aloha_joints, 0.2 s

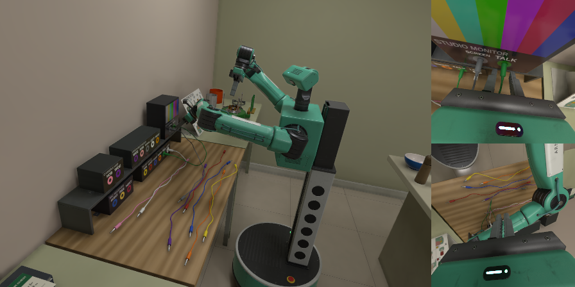R joints 124 14 -72 98 -62 88 -84, 410 90 452, 15 34 -93, 0 94 35, 5. L joints 102 12 -102 86 -123 71 84, 745 -29 176, 71 1 -70, 1 -100 0, 28. Torso joints 598. Base. Camera 173 1435 785, 20 -89 -42, -96 -25 8
[1.780, 0.205, -1.782, 1.494, -2.150, 1.245, 1.463, 0.25, 2.168, 0.248, -1.260, 1.715, -1.085, 1.540, -1.469, 0.05, 0.598, 0.000, 0.000, 0.000]

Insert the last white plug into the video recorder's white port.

[1.805, 0.231, -1.768, 1.620, -2.152, 1.316, 1.538, 0.25, 2.169, 0.247, -1.260, 1.715, -1.085, 1.540, -1.468, 0.07, 0.598, 0.000, 0.000, 0.000]
